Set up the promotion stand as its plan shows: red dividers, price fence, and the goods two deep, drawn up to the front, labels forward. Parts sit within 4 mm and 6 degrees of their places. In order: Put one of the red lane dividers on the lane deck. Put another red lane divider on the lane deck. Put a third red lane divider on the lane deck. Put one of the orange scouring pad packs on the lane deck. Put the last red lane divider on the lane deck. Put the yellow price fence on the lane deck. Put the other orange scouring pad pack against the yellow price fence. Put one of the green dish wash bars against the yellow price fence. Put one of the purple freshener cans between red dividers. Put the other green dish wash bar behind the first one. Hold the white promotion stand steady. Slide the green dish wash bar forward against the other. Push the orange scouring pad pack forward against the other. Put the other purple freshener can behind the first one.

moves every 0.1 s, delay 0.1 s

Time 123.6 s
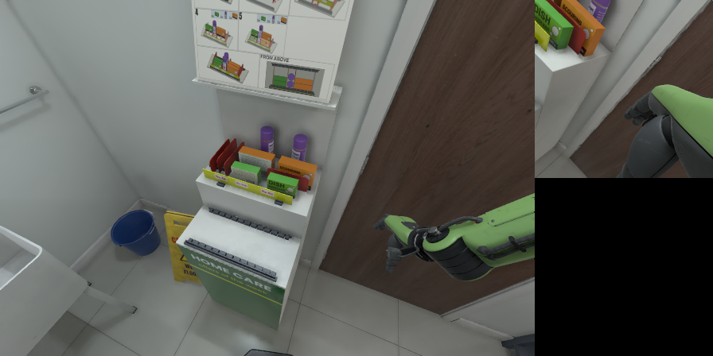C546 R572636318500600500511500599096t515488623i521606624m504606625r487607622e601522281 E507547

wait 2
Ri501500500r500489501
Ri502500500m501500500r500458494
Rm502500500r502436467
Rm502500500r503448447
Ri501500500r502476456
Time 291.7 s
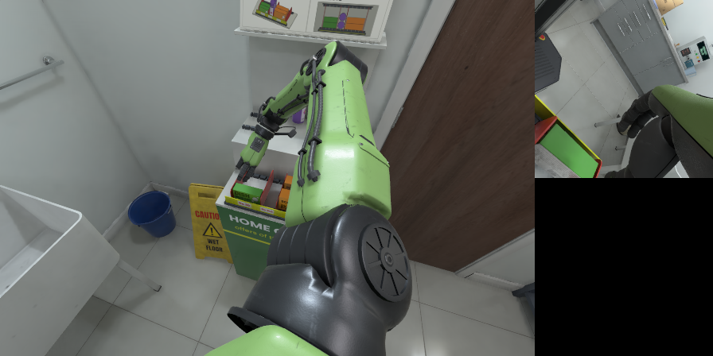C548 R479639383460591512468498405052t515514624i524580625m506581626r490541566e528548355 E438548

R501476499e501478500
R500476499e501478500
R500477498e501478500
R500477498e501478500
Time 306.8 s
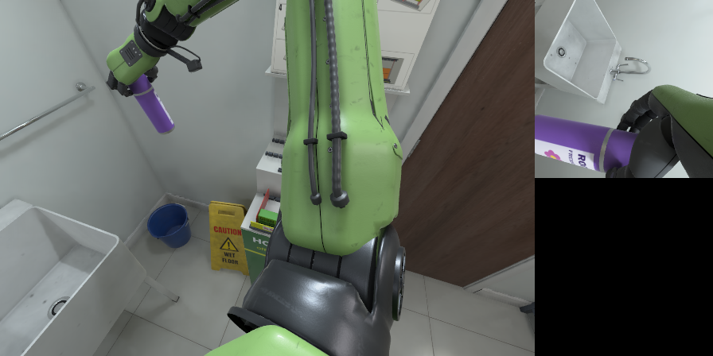C548 R416564387462565565421514440044t515517624i524576625m506576626r489543556e507501339 E438548

B567500500
B569500500
B570500500
B570500500
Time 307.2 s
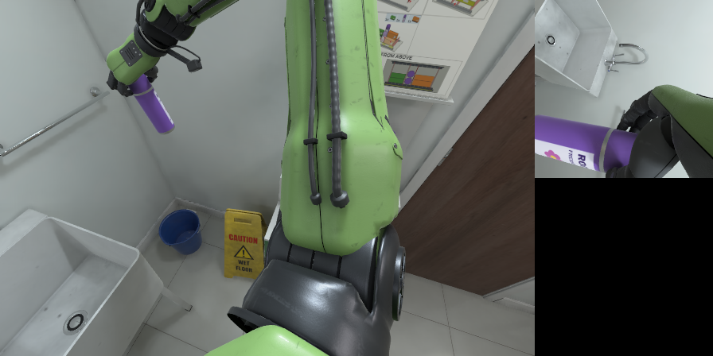C548 R417564387462566565421514440044t515517624i524576625m506576626r489543556e508501339 E438548

B570500500
B567500500
B564500500
B560500500
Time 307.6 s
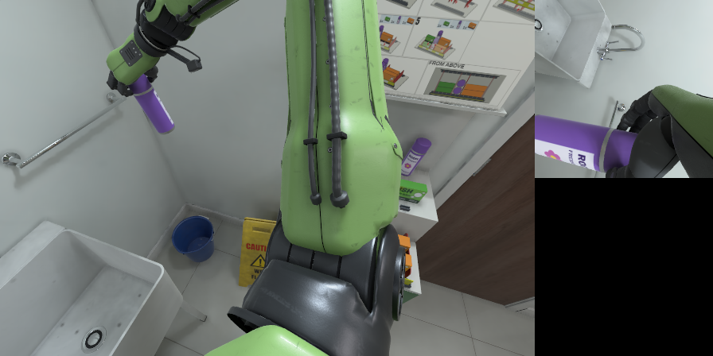C548 R417564387462566565421514440044t515517624i524576625m506576626r489543556e511501337 E438548

B555500500
B549500500
B542500500
B535500500
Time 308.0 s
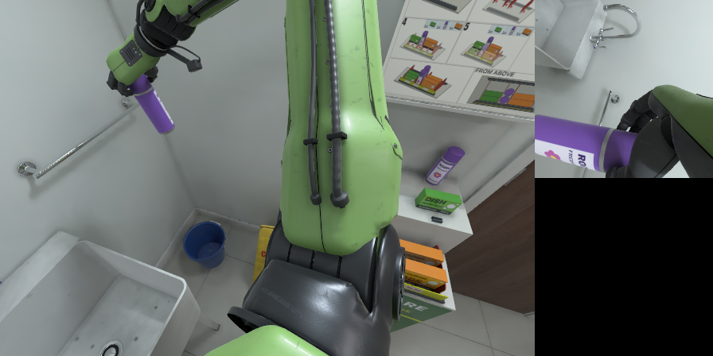C548 R417564387462566565421514440044t515517624i524576625m506576626r489543556e509501338 E438548

B527500500
B519500500
B511500500
B504500498
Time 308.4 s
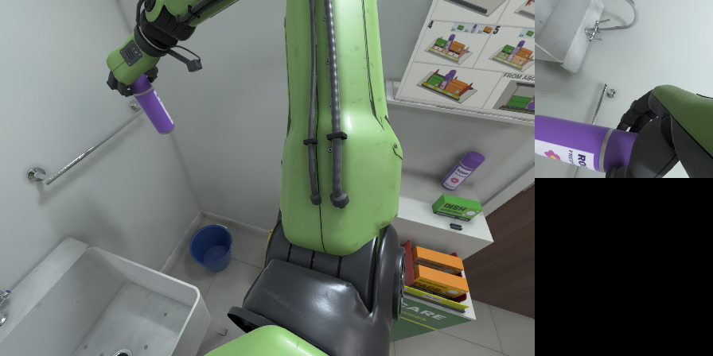C548 R417565387462566565421514440044t515517624i524576625m506576626r489543556e511501337 E438548

B500500490
Rt503529492i498485497 B499500478
R502499500 B499500465
B500500454
